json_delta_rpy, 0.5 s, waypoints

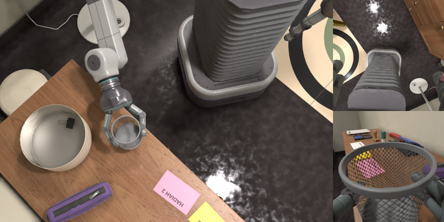R 500 -538 95, 94 15 -30, 17 -98 3, 66, tips 0 -42 145, 12 41 147, -12 42 147. L 412 -49 394, 0 0 -100, 0 -100 0, 126, tips 0 75 145, 12 -74 147, -12 -74 147. Camera 715 -461 1080, -26 5 -96, 20 98 -1

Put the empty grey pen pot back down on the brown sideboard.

{"right": {"position": {"x": -0.7, "y": 0.9, "z": -53.0}, "rotation": {"roll": -0.1, "pitch": 0.4, "yaw": 0.2}, "grip": 0.41, "thumb": {"thumb_x": 0.0, "thumb_y": 19.3, "thumb_z": -2.7}, "index": {"index_x": 0.0, "index_y": -18.9, "index_z": -2.9}, "middle": {"middle_x": 0.0, "middle_y": -20.0, "middle_z": -2.9}}, "left": {"position": {"x": -0.2, "y": -0.1, "z": 0.3}, "rotation": {"roll": -0.1, "pitch": -0.1, "yaw": 0.0}}}
